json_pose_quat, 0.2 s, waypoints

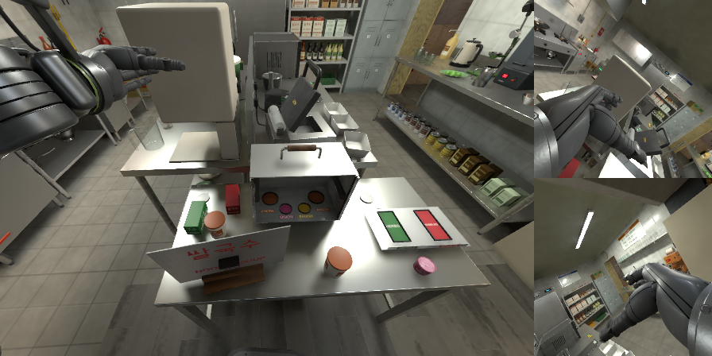R 466 -338 677, 95 27 -14, 30 -89 35, 81, tips 13 -10 103, 18 89 104, 3 90 105, -11 90 102, -24 88 86. L 478 187 592, 74 -66 -13, -67 -75 1, 81, tips 13 10 103, 18 -89 104, 3 -89 105, -11 -90 102, -24 -88 86. Base. Camera 135 3 671, 72 4 -70, 5 -100 0
{"right": {"position": [0.466, -0.338, 0.677], "rotation": [0.028, 0.717, 0.235, 0.656], "gripper": 0.081, "thumb": [0.013, -0.010, 0.103], "index": [0.018, 0.089, 0.104], "middle": [0.003, 0.090, 0.105], "ring": [-0.011, 0.090, 0.102], "little": [-0.024, 0.088, 0.086]}, "left": {"position": [0.478, 0.187, 0.592], "rotation": [0.238, 0.705, -0.265, 0.614], "gripper": 0.081, "thumb": [0.013, 0.010, 0.103], "index": [0.018, -0.089, 0.104], "middle": [0.003, -0.089, 0.105], "ring": [-0.011, -0.090, 0.102], "little": [-0.024, -0.088, 0.086]}, "base": [0.000, 0.000, 0.000]}

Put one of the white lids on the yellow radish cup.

{"right": {"position": [0.465, -0.338, 0.678], "rotation": [0.028, 0.716, 0.236, 0.657]}, "left": {"rotation": [0.238, 0.704, -0.265, 0.614]}, "base": [0.045, -0.014, 0.041]}
